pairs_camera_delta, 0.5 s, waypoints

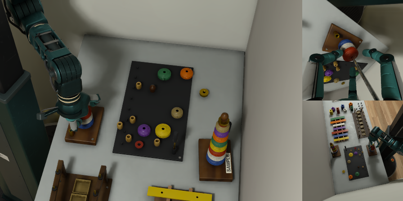R -211 25 1501, 5 15 99, 11 -98 14, 59, tips 0 -37 152, 33 19 153, -34 19 153. Base. Camera 1332, 1 -59 -81

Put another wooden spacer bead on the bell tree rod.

position x=-1 y=+9 z=-12 grip=-12 thumb thumb_x=+0 thumb_y=+6 thumb_z=+0 index index_x=-6 index_y=-3 index_z=+0 middle middle_x=+6 middle_y=-3 middle_z=+0 | base forward=+0 left=+0 turn_left=+0.0
